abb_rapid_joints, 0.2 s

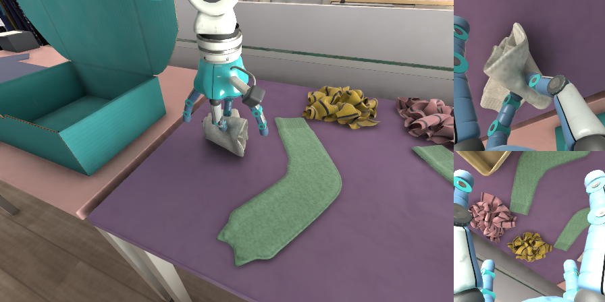R joints 78 66 -44 89 95 -115 -48, 477 -345 1174, 0 0 -100, 0 100 0, 126, tips 0 -73 123, 72 0 123, 0 72 123, -72 0 123. L joints 64 42 -72 104 66 -83 80, 439 152 881, 11 1 -99, -99 -9 -11, 2, tips 0 3 123, 76 0 122, 0 -12 123, -75 0 122. Torso joints 491. Base. Head 22 42. Camera 154 31 1091, 69 28 -67, 37 -93 0
T_ROB_R: MoveAbsJ [78.0,65.9,-43.7,89.5,94.8,-115.4,-48.0], vmax, fine, tool0;
T_ROB_R: g_MoveTo 126.1;
T_ROB_R: Set_thumb [0.0,-72.6,123.2];
T_ROB_R: Set_index [72.4,0.0,123.3];
T_ROB_R: Set_middle [0.0,72.4,123.3];
T_ROB_R: Set_ring [-72.4,0.0,123.3];
T_ROB_L: MoveAbsJ [64.0,42.0,-72.4,104.1,66.2,-83.5,80.1], vmax, fine, tool0;
T_ROB_L: g_MoveTo 1.7;
T_ROB_L: Set_thumb [0.0,3.1,123.1];
T_ROB_L: Set_index [75.7,0.0,121.7];
T_ROB_L: Set_middle [0.0,-12.0,123.4];
T_ROB_L: Set_ring [-75.2,0.0,121.6];
Set_torso [490.7];
Set_base [0.0,0.0,0.0];
Set_head [21.9,41.9];

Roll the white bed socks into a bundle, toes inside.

T_ROB_R: Set_middle [0.0,72.3,123.3];
T_ROB_R: Set_ring [-72.3,0.0,123.3];
T_ROB_L: MoveAbsJ [64.9,41.9,-71.0,100.8,69.2,-84.5,79.4], vmax, fine, tool0;
T_ROB_L: g_MoveTo 0.0;
T_ROB_L: Set_thumb [0.0,-20.9,103.8];
T_ROB_L: Set_index [75.9,0.0,121.6];
T_ROB_L: Set_middle [0.0,22.8,95.3];
T_ROB_L: Set_ring [-75.4,0.0,121.6];
